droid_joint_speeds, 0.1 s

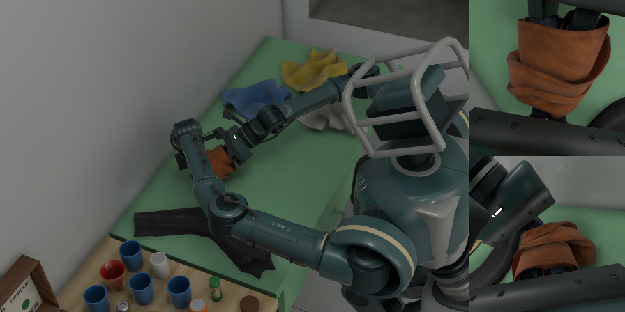R joints 73 41 -79 103 -127 36 -141, 579 -40 829, 62 60 -50, 62 -77 -16, 12. L joints 93 4 -93 51 98 -75 -89, 603 -19 804, 11 -23 -97, -70 68 -24, 5. Torso joints 221. Base. Camera -221 1115 2174, 38 -62 -68, -89 -46 -8

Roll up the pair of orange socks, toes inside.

[0.00, 0.00, 0.00, 0.00, 0.00, 0.00, 0.00, 0.89, 0.00, 0.00, 0.00, 0.00, 0.00, 0.00, 0.00, 0.59, 0.000, 0.000, 0.000, 0.00]
